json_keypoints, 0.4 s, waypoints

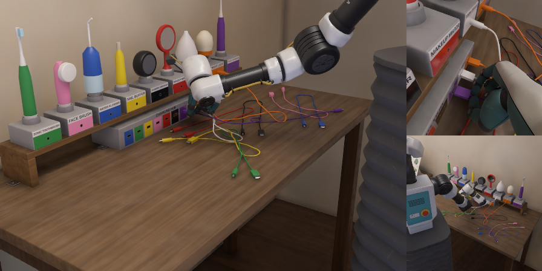R 321 -645 24, 20 -34 -92, -87 -50 0, 0, tips 17 38 106, 20 53 109, 7 45 63, -10 43 56, -22 41 51. Base. Camera 881 655 533, -38 -84 -38, -91 42 -1
{"arm": {"points": [296.6, -603.4, 133.9, 329.3, -639.6, 23.8, 311.9, -649.6, 23.7], "thumb": [17.2, 37.8, 105.9], "index": [20.5, 52.6, 108.6], "middle": [6.7, 44.9, 63.0], "ring": [-10.4, 43.0, 55.7], "little": [-21.9, 41.4, 50.7]}, "base": [0.0, 0.0, 0.000]}

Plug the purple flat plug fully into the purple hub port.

{"arm": {"points": [304.0, -611.9, 135.9, 336.3, -648.3, 25.7, 318.9, -658.5, 25.8], "thumb": [18.5, 46.3, 101.0], "index": [20.6, 42.2, 102.1], "middle": [6.7, 45.0, 63.1], "ring": [-10.7, 43.4, 55.5], "little": [-21.1, 40.6, 51.4]}, "base": [0.0, 0.1, 0.000]}
